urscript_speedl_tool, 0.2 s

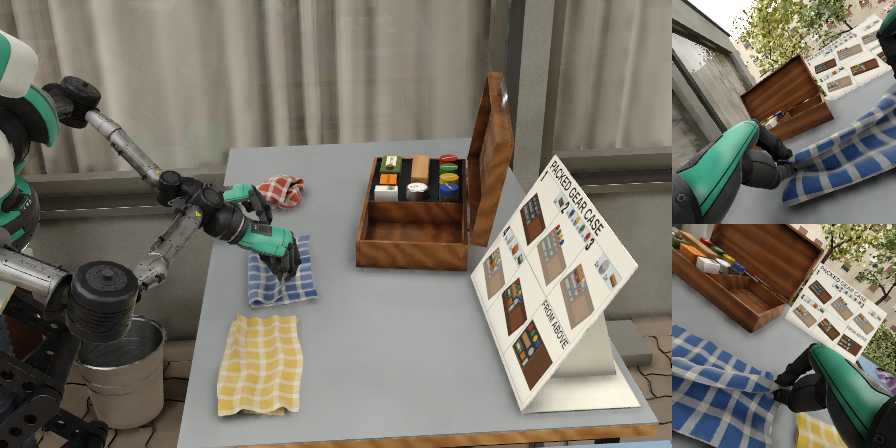R -123 821 1384, 20 97 13, 98 -21 5, 0, tips 14 37 126, 23 48 125, 7 48 126, -10 43 56, -22 42 51. L -182 836 1613, 61 79 -7, -79 60 -14, 0, tips 14 -39 125, 25 -48 125, 6 -48 125, -10 -43 56, -22 -42 51. Base. Camera 1702, -1 46 89, 100 3 0

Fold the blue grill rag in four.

speedl(in_tool([0.000, 0.014, 0.010, 0.00, 0.00, 0.00]), a=5) # right
rq_move(255) # right
set_thumb([0.000, 0.000, 0.000]) # right
set_index([0.000, 0.000, 0.000]) # right
set_middle([0.000, 0.000, 0.000]) # right
set_ring([0.000, 0.000, 0.000]) # right
set_little([0.000, 0.000, 0.000]) # right
speedl(in_tool([0.000, -0.009, 0.012, 0.12, 0.02, 0.02]), a=5) # left
rq_move(253) # left
set_thumb([0.000, 0.000, 0.000]) # left
set_index([0.000, 0.000, 0.000]) # left
set_middle([0.000, 0.000, 0.000]) # left
set_ring([0.000, 0.000, 0.000]) # left
set_little([0.000, 0.000, 0.000]) # left
set_base([0.000, 0.000, 0.00])
